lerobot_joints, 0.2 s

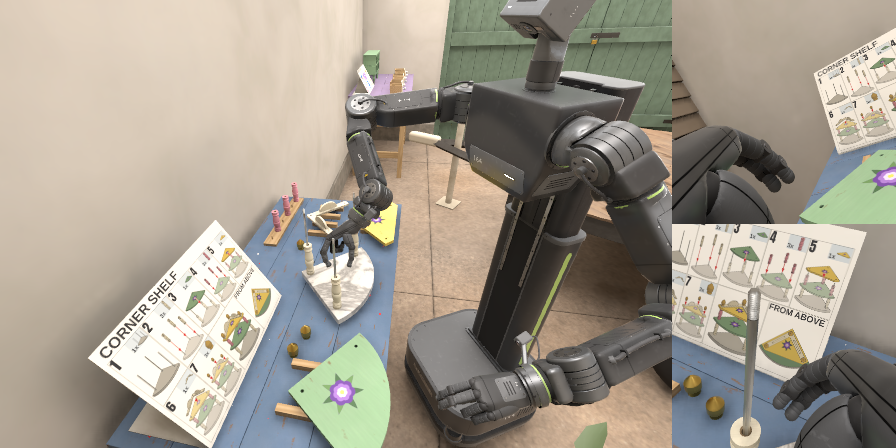R joints 88 26 -117 106 31 -61 145, 541 -18 165, 18 47 -87, 89 -45 -6, 42, tips 12 12 105, 20 66 105, 5 66 106, -8 34 55, -18 33 50. L joints -26 37 17 107 83 -22 -28, 456 377 136, 54 -30 -78, -83 -6 -55, 50, tips 13 -7 105, 20 -68 106, 5 -71 105, -8 -34 55, -18 -33 50. Torso joints 736. Base. Camera 728 619 729, -23 -80 -55, -95 30 -4
{"right_j1.pos": 88.1, "right_j2.pos": 25.7, "right_j3.pos": -117.3, "right_j4.pos": 106.1, "right_j5.pos": 30.6, "right_j6.pos": -60.8, "right_j7.pos": 145.1, "right_grip.pos": 52, "right_thumb_x.pos": 12.1, "right_thumb_y.pos": 12.1, "right_thumb_z.pos": 104.5, "right_index_x.pos": 19.7, "right_index_y.pos": 66.1, "right_index_z.pos": 105.0, "right_middle_x.pos": 5.2, "right_middle_y.pos": 66.3, "right_middle_z.pos": 105.6, "right_ring_x.pos": -8.3, "right_ring_y.pos": 33.9, "right_ring_z.pos": 55.3, "right_little_x.pos": -18.3, "right_little_y.pos": 33.1, "right_little_z.pos": 49.6, "left_j1.pos": -25.8, "left_j2.pos": 37.1, "left_j3.pos": 17.5, "left_j4.pos": 107.4, "left_j5.pos": 83.1, "left_j6.pos": -21.5, "left_j7.pos": -27.9, "left_grip.pos": 62, "left_thumb_x.pos": 12.8, "left_thumb_y.pos": -7.5, "left_thumb_z.pos": 104.5, "left_index_x.pos": 19.7, "left_index_y.pos": -68.4, "left_index_z.pos": 105.6, "left_middle_x.pos": 5.2, "left_middle_y.pos": -70.9, "left_middle_z.pos": 105.3, "left_ring_x.pos": -7.9, "left_ring_y.pos": -33.6, "left_ring_z.pos": 55.4, "left_little_x.pos": -17.8, "left_little_y.pos": -32.8, "left_little_z.pos": 50.0, "t1.pos": 735.8, "forward.pos": 0.0, "left.pos": 0.0, "turn_left.pos": 0.0}

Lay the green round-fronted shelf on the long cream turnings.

{"right_j1.pos": 92.0, "right_j2.pos": 30.8, "right_j3.pos": -117.3, "right_j4.pos": 110.5, "right_j5.pos": 35.1, "right_j6.pos": -50.2, "right_j7.pos": 136.5, "right_grip.pos": 51, "right_thumb_x.pos": 12.2, "right_thumb_y.pos": 12.1, "right_thumb_z.pos": 104.5, "right_index_x.pos": 19.7, "right_index_y.pos": 65.7, "right_index_z.pos": 105.0, "right_middle_x.pos": 5.1, "right_middle_y.pos": 66.4, "right_middle_z.pos": 105.5, "right_ring_x.pos": -8.3, "right_ring_y.pos": 33.8, "right_ring_z.pos": 55.4, "right_little_x.pos": -18.0, "right_little_y.pos": 33.2, "right_little_z.pos": 49.1, "left_j1.pos": -15.1, "left_j2.pos": 18.1, "left_j3.pos": 20.7, "left_j4.pos": 94.8, "left_j5.pos": 105.3, "left_j6.pos": -26.8, "left_j7.pos": -73.8, "left_grip.pos": 54, "left_thumb_x.pos": 12.3, "left_thumb_y.pos": -10.3, "left_thumb_z.pos": 104.5, "left_index_x.pos": 19.7, "left_index_y.pos": -67.6, "left_index_z.pos": 105.5, "left_middle_x.pos": 5.2, "left_middle_y.pos": -68.0, "left_middle_z.pos": 105.3, "left_ring_x.pos": -7.9, "left_ring_y.pos": -33.6, "left_ring_z.pos": 56.0, "left_little_x.pos": -17.3, "left_little_y.pos": -32.8, "left_little_z.pos": 50.5, "t1.pos": 735.4, "forward.pos": 0.0, "left.pos": 0.0, "turn_left.pos": 0.0}
